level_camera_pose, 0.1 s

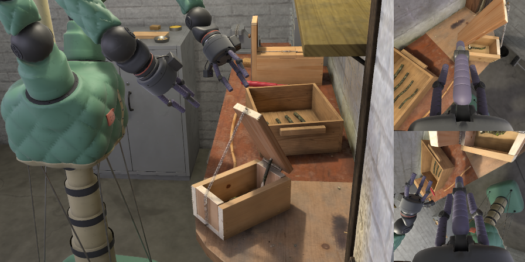R -46 458 1112, 57 74 36, -14 52 -84, 39. L 96 473 1276, 45 58 -68, -50 -46 -73, 56. Camera 762, -2 44 90, 100 5 0
R489615528557574536486552416039 L524618569545558432450454427056

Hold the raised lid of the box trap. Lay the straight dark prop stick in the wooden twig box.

R494625533568563537489559420039 L525624563547540422441449438056
